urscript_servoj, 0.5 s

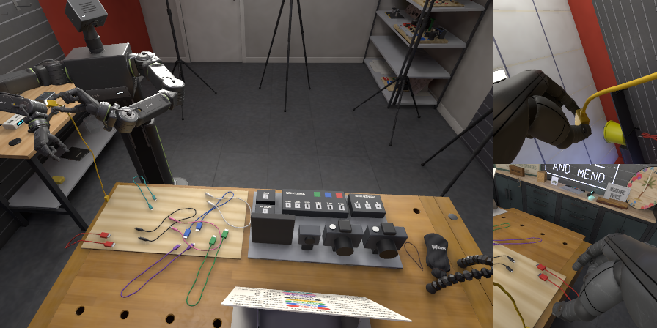R joints 101 50 -101 118 50 -52 103, 557 -91 283, 18 49 -85, 98 -15 12, 31, tips 13 9 105, 13 69 105, 5 36 63, -8 34 56, -17 33 50. L joints 84 31 -75 67 28 56 19, 623 26 523, 51 -83 21, 67 23 -71, 7, tips 14 -26 104, 13 -53 105, 5 -37 53, -9 -36 47, -18 -35 43. Torso joints 846. Base. Camera 1440 501 925, -73 9 -68, 16 99 -4
servoj([1.7609, 0.8801, -1.7598, 2.0631, 0.8690, -0.9024, 1.7901]) # right
rq_move(158) # right
set_thumb([0.013, 0.009, 0.105]) # right
set_index([0.013, 0.069, 0.105]) # right
set_middle([0.005, 0.036, 0.063]) # right
set_ring([-0.008, 0.034, 0.056]) # right
set_little([-0.017, 0.033, 0.050]) # right
servoj([1.4704, 0.5361, -1.3020, 1.1716, 0.4904, 0.9812, 0.3246]) # left
rq_move(234) # left
set_thumb([0.014, -0.026, 0.104]) # left
set_index([0.013, -0.053, 0.105]) # left
set_middle([0.005, -0.037, 0.053]) # left
set_ring([-0.009, -0.036, 0.047]) # left
set_little([-0.018, -0.035, 0.043]) # left
set_torso([0.846])
set_base([0.000, 0.000, 0.0000])

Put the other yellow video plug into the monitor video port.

servoj([1.6552, 0.8166, -1.7860, 2.0055, 0.7855, -0.8873, 1.8301]) # right
rq_move(157) # right
set_middle([0.005, 0.036, 0.062]) # right
set_ring([-0.008, 0.034, 0.055]) # right
servoj([1.4705, 0.5352, -1.3024, 1.1693, 0.4902, 0.9822, 0.3253]) # left
rq_move(255) # left
set_thumb([0.015, -0.045, 0.097]) # left
set_index([0.016, -0.035, 0.099]) # left
set_little([-0.018, -0.034, 0.043]) # left
